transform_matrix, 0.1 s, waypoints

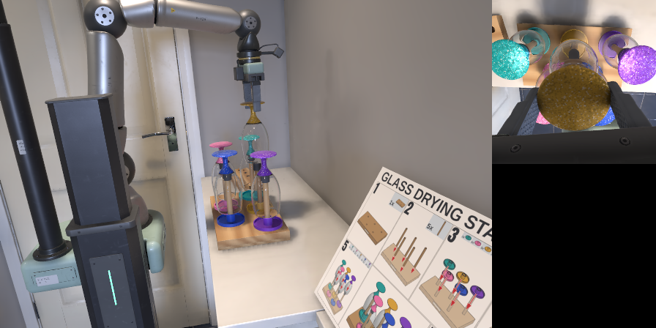R 97 -406 358, 0 0 -100, -99 -11 0, 71. Base. Camera -923 -211 489, 95 -15 -28, -18 -98 -8
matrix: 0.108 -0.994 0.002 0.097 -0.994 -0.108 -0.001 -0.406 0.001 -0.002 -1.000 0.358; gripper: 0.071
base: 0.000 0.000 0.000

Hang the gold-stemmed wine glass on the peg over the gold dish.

matrix: 0.109 -0.994 0.005 0.096 -0.994 -0.109 -0.006 -0.407 0.006 -0.004 -1.000 0.328; gripper: 0.064
base: -0.001 0.000 0.000
